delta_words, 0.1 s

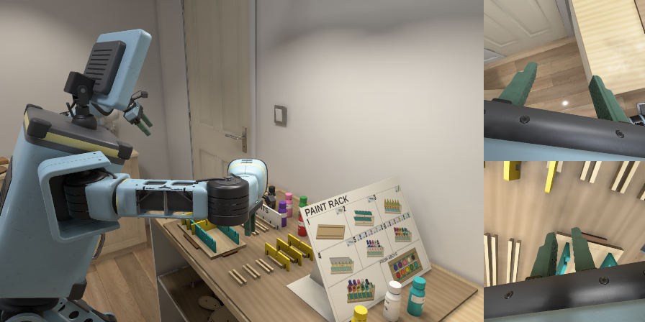R 19 560 990, 0 100 0, -46 0 -89, 20. L -422 312 1470, 48 82 31, 13 29 -95, 70. Base. Camera 651, 0 30 95, 100 1 0

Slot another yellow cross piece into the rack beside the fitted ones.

R right 23 down 3 near 16 cw 9 L right 0 B500500500
